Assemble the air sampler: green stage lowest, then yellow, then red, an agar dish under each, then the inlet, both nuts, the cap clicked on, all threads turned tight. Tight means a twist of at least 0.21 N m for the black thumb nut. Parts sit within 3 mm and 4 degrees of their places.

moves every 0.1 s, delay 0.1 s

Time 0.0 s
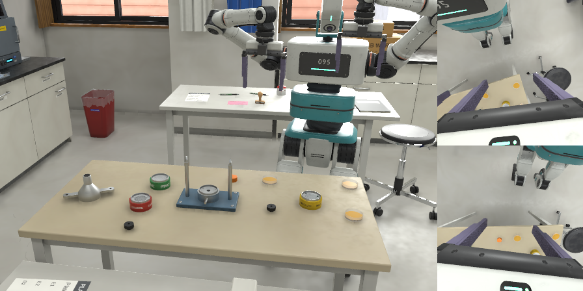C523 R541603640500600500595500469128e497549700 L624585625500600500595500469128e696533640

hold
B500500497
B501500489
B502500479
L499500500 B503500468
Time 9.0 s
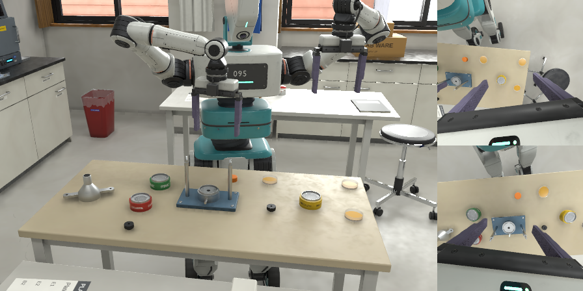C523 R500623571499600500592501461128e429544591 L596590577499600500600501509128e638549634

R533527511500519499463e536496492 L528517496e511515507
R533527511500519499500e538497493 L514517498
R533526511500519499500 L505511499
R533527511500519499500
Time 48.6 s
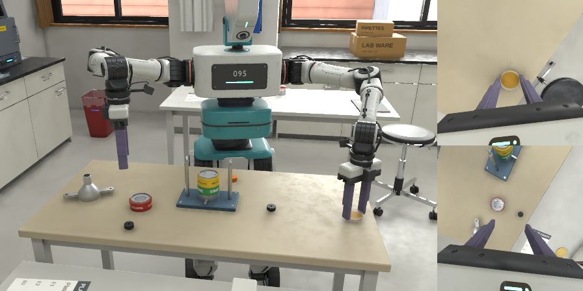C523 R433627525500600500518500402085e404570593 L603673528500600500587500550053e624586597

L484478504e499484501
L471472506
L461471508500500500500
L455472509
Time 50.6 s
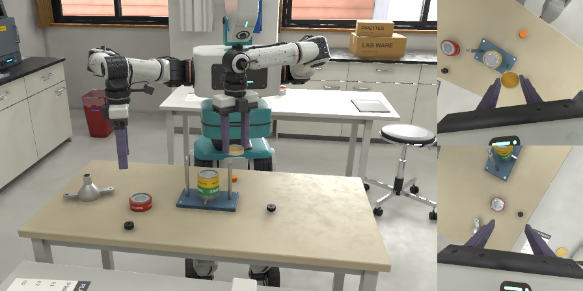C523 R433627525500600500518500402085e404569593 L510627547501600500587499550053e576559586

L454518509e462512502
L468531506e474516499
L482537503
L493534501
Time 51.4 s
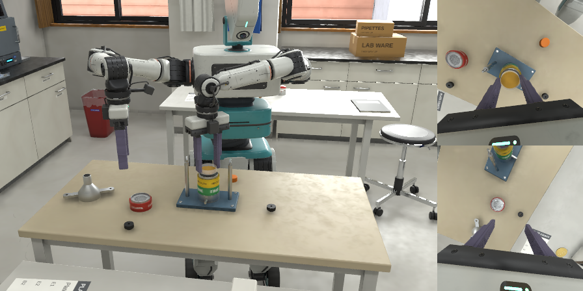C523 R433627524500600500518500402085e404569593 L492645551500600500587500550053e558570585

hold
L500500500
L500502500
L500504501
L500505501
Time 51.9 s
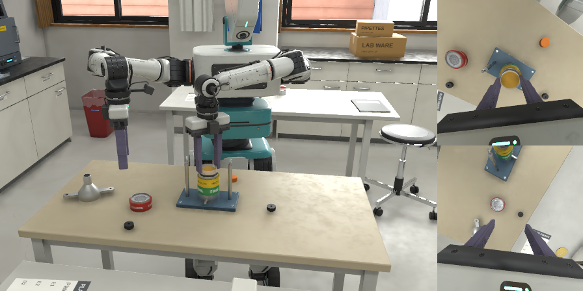C523 R433627525500600500518500402085e404569593 L492646551500600500587500550053e558570585

L501505501
L500506500
L500505500
hold
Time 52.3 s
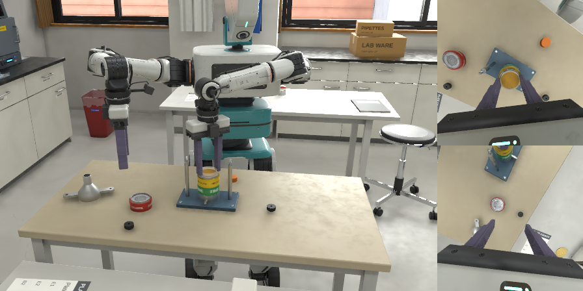C523 R433627525500600500518500402085e404569593 L492648551500600500587500550053e558571585

L500501500
hold
hold
L500501500500500500516
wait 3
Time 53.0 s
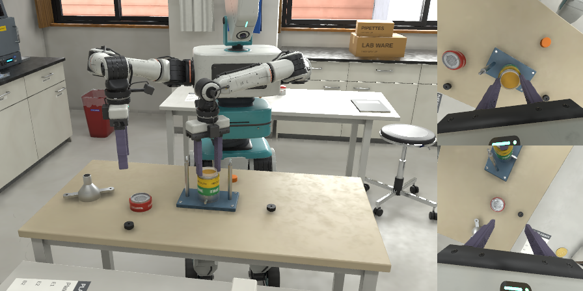C523 R433627525500600500518500402085e404569593 L492649551500600500587500550065e558571585

hold
hold
R501499502 L500496500
R505497509 L502484500
R509496516500500500506 L508471502
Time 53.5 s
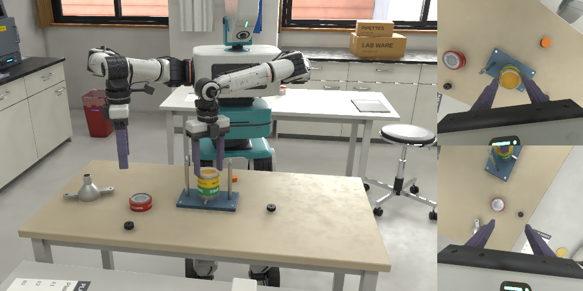C523 R433627525500600500518500402085e404569593 L492648551500600500587500550069e558571585

R513495521 L521465508e525474504
R513497521 L533466513e537471504
R510502516 L542472515e546476505
R506506509 L547479517e550481507
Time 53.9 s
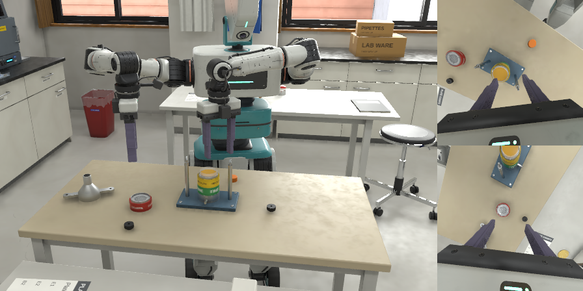C523 R438625534500600500518500402091e400569597 L502633555500600499587501550069e568561586

L549484518e552485510
R501502501 L550487519e551489512
L551490519e551492515
L552492519e550495518
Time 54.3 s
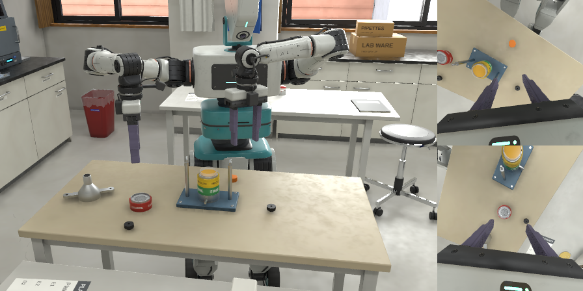C523 R439627535500600500518500402091e399570598 L523626563499600499587501550069e591554590

L552494519e549498521
L552495519e547501524
L551495519e546504526
L552496519e545506529
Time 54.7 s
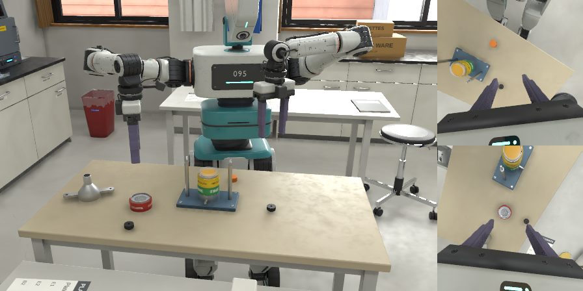C523 R439627535500600500518500402091e399570598 L546623571499600499587501550069e612553600

L552498519e543509532
L551500519e540513534
L548502518e536515534
L541506515
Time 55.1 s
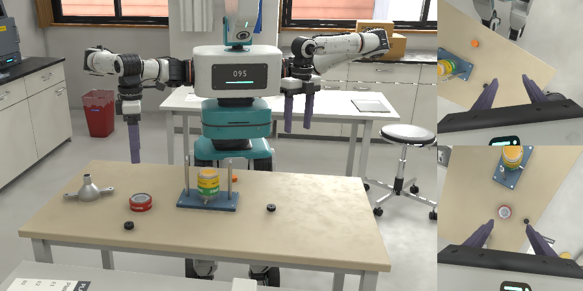C523 R439627535500600500518500402091e399570598 L567622579499600499587501550069e631557614

L528511510
L516513506
L506508502
hold
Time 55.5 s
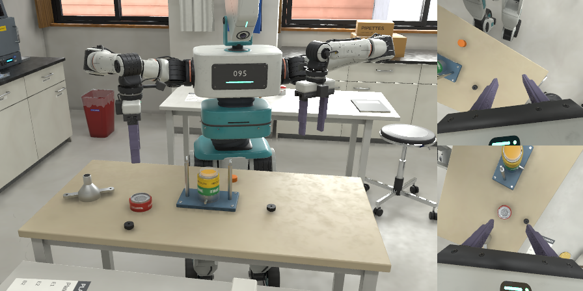C523 R439627535500600500518500402091e399570598 L578627583500600500587500550069e641563624

hold
hold
B498500500
B490500500
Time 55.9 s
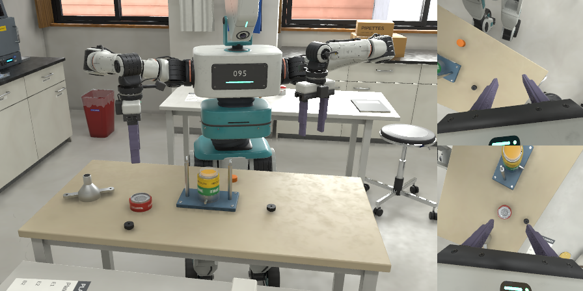C523 R439627535500600500518500402091e399570598 L578627583500600500587500550069e641563623

B481500500
B478500500
B486500500
hold
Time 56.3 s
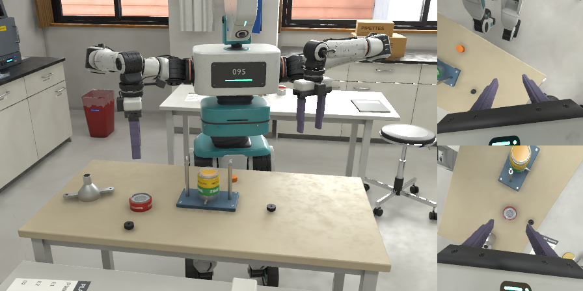C523 R438627543500600500518500402091e399570605 L577627591500600500587500550069e640563630

hold
hold
hold
L500500501
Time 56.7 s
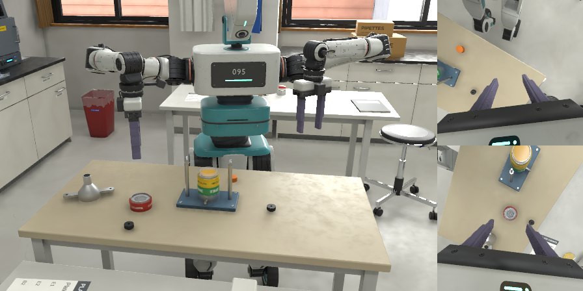C523 R438627543500600500518500402091e399570606 L577627590500600500587500550069e640563631

hold
hold
hold
R500511500
R500522500
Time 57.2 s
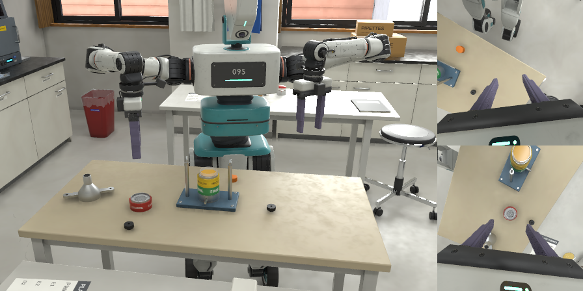C523 R438627543500600500518500402091e399570606 L577627590500600500587500550069e640564631

R499533500
R499539500
R499542500
R500541500
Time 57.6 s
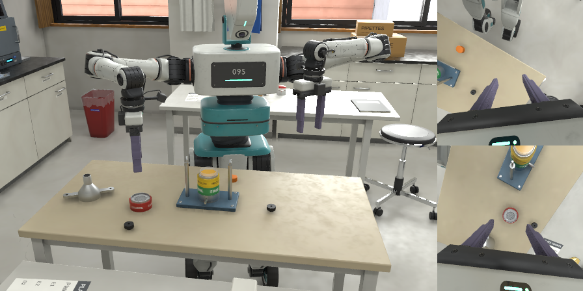C523 R438640543500600500518500402091e397575605 L577627590500600500587500550069e640564631

R500539500
R500535500e500509498
R500527500e500505499
R500519499
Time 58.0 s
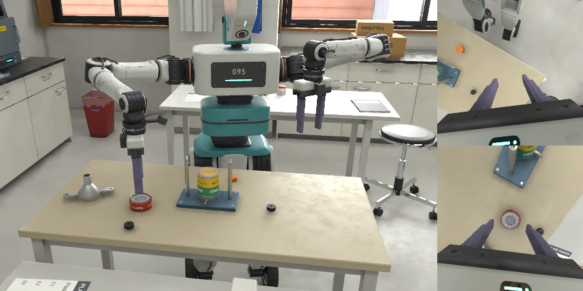C523 R438657543500600501517501402091e397580605 L577627590500600500587500550069e640563631

R500510500
R500503500
hold
hold
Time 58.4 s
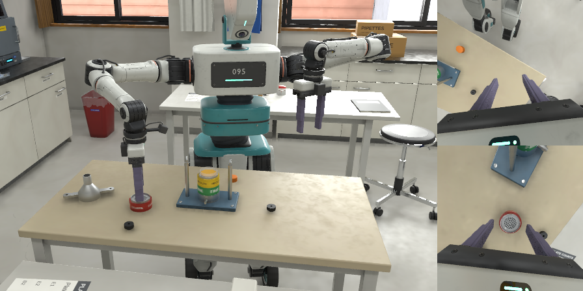C523 R438662543500600500518500402091e397581604 L577627590500600500587500550069e640563631

R500509500
R500518500
R500520500
R500518499
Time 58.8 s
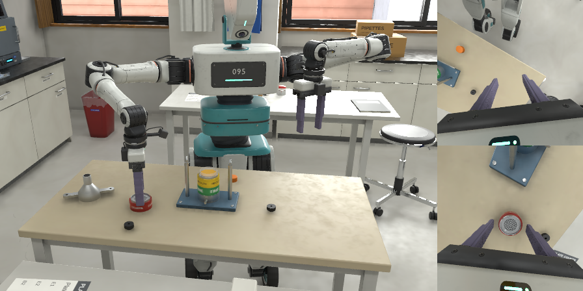C523 R438667543500600500518500402091e397583604 L577627590500600500587500550069e640563631

R500514500
R500510500
hold
R500501500
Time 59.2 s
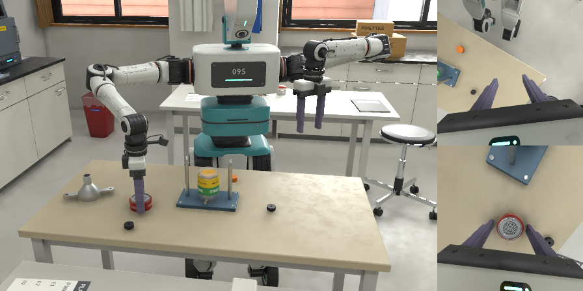C523 R438673542500600500518500402091e398585603 L577627590500600500587500550069e640563631

R500500500499500500473
hold
hold
hold
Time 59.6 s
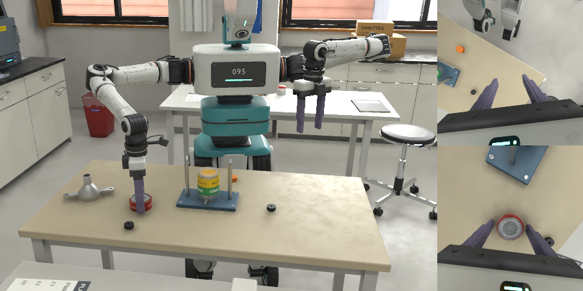C523 R438673542500600499518500402091e398585603 L577627590500600500587500550069e640563631

hold
hold
hold
R500500500500500500493
R500500500500500500504
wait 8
R500486500
R501472500
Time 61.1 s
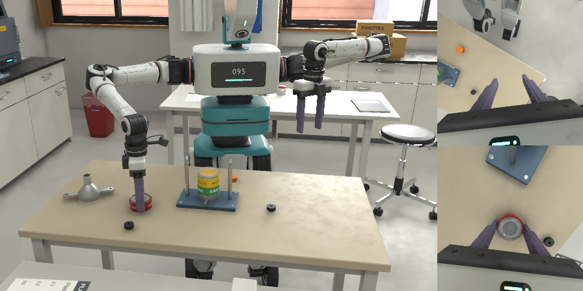C523 R438672543500600500518500402070e398585603 L577627590500600500587500550069e640563631

R502458500
R505452501
R509449502501500500500e503479501
R514450502
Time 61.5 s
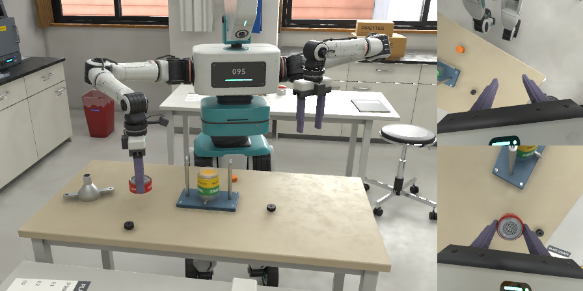C523 R439654543500600499518499402070e397580605 L577627590500600500587500550069e640563631

R521453503
R528457504
R535463505
R540469506
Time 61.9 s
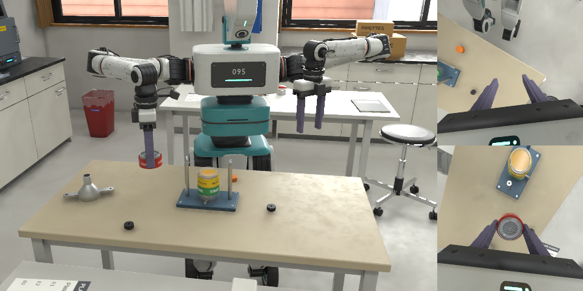C523 R450634544500600500517500402070e401572603 L577627590500600500587500550069e640563631

R545476507
R548482507e526483485
R550488508
R550495508
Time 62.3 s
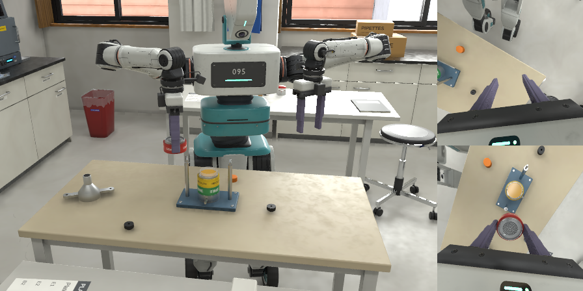C523 R469624547499600500517500402070e411565596 L577627590500600500587500550069e640563631

R548508507
R543521506
R530532504
R516537503e508511492
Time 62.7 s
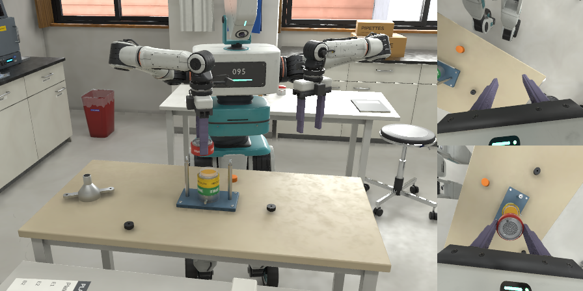C523 R489630550499600500518500402070e423563589 L577627590500600500587500550069e640563631

R506533501
R501524500
R500512500
hold
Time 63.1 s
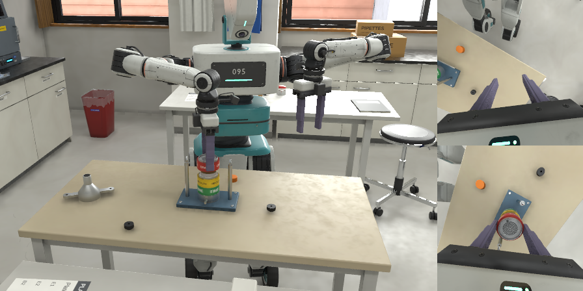C523 R492642551500600500518500402070e426568586 L577627590500600500587500550069e640563631

hold
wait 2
R500501500
R500503500
R500505500
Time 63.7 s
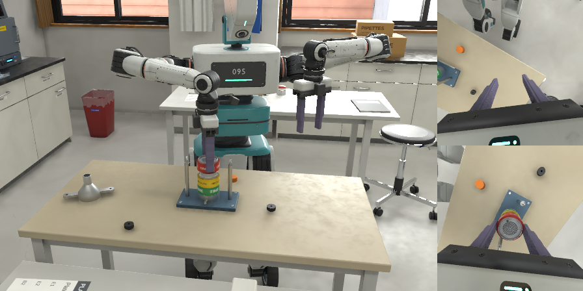C523 R492643551500600500518500402070e426569586 L577627590500600500587500550069e640563631

R500505500
R500505500
R500505500
R500506500
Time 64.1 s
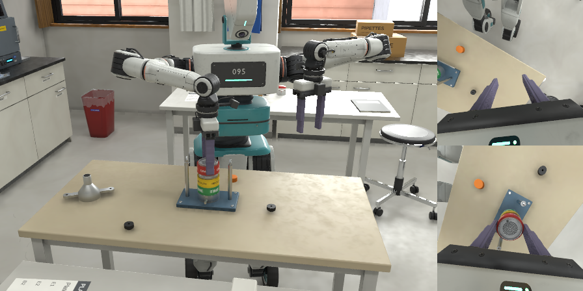C523 R492645551500600500518500402070e426570586 L577627590500600500587500550069e640563631

R500506500
R500505500
R500505500
R500505500
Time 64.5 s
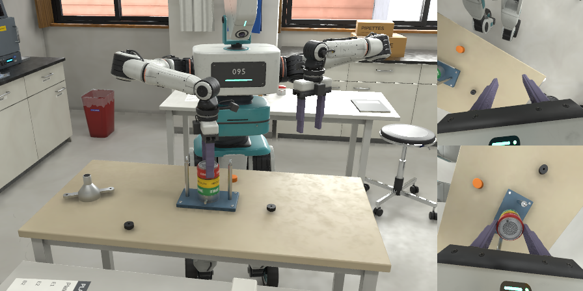C523 R492648551500600500518500402070e426571585 L577627590500600500587500550069e640563631

hold
hold
R500501500500500500514
hold
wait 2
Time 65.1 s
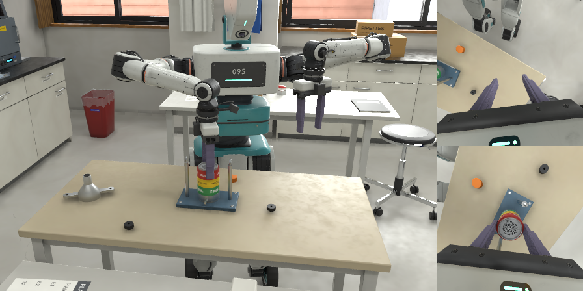C523 R492649551500600500517500402070e426571585 L577627590500600500587500550069e640563631

hold
hold
R500496500
R500484500
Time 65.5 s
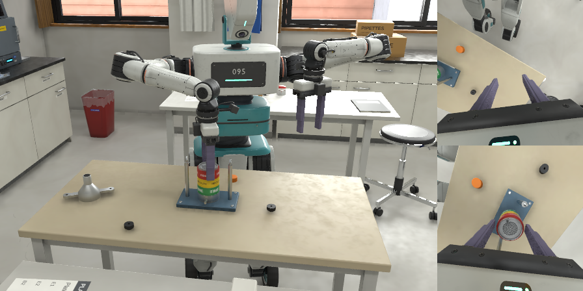C523 R492649551500600500518500402084e426571585 L577627590500600500587500550069e640563631

R497471500500501500500
R491460501500503500500
R482458502500505500500
R470464502500507500500e479485517
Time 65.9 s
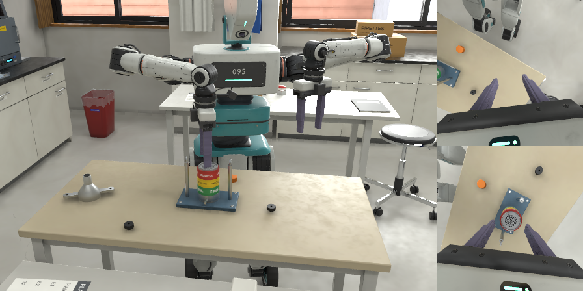C523 R489635551500600499515499401084e424567587 L577627590500600500587500550069e640563631

R459475503501509500500e472490521
R452486504501511500500
R450494504500511500461
R449501504500511501500
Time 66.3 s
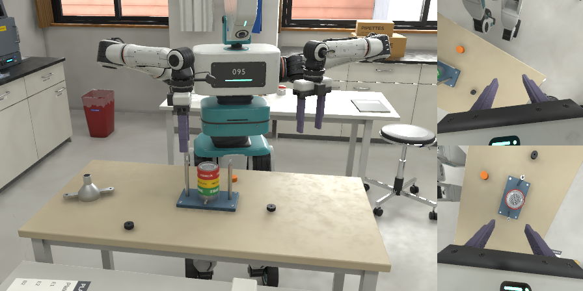C523 R471626552501600500500500400084e412563596 L577627590500600500587500550069e640564631

R450505504501511501500
R450508503501511501500
R450510503500511500500
R450512504500511500500e477512526
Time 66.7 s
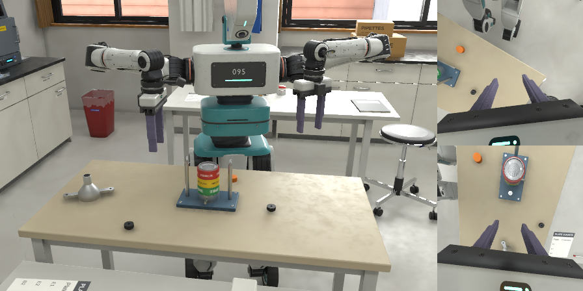C523 R449628554501600500484500401053e399568607 L577627590500600500587500550069e640564631

R450513504500511501500
R451514503500511501500
R451515503500511501500
R451515503500511501500
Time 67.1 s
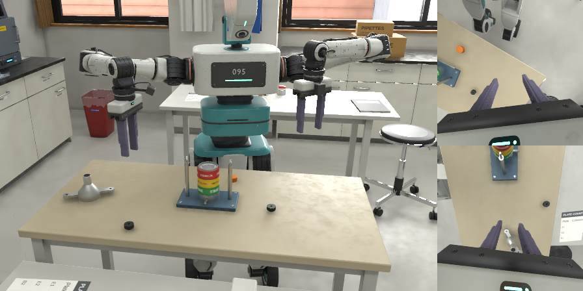C523 R427634555501600500467500405045e389575618 L577627590500600500587500550069e640564631

R452516504500511501500
R452517504500511500500
R453517503500511500500
R457519503500510501500
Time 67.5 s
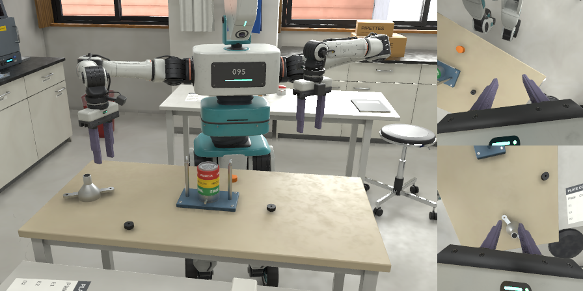C523 R406641557501600500452500412045e383581627 L577627590500600500587500550069e640564631

R465520502500508501500
R477519502500505501500
R487516501
R495509500500501500500
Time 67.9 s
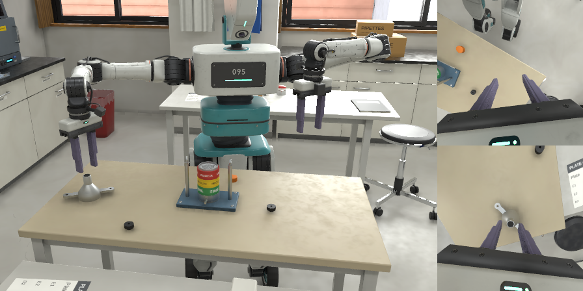C523 R393649558500600500443500418045e382585632 L577627590500600500587500550069e640564631

hold
hold
R501499500
hold
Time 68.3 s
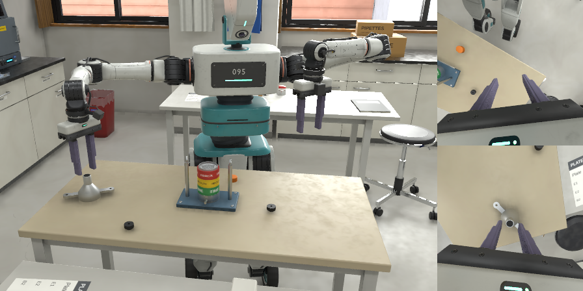C523 R392651558501600500443500418045e381585632 L577627590500600500587500550069e640564631

hold
R501499500
hold
hold
R500509500
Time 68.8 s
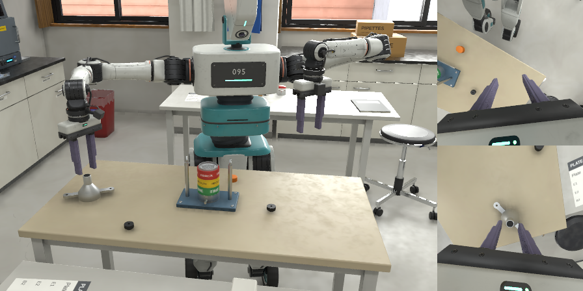C523 R393650558500600500443500418045e381585632 L577627590500600500587500550069e640564631

R500518500
R500521500
R500518500
R500513500
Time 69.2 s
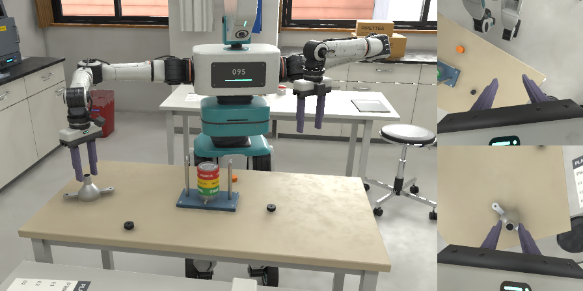C523 R393657558500600500443500418045e381586632 L577627590500600500587500550069e640564631

R500509500
R500505500
hold
hold
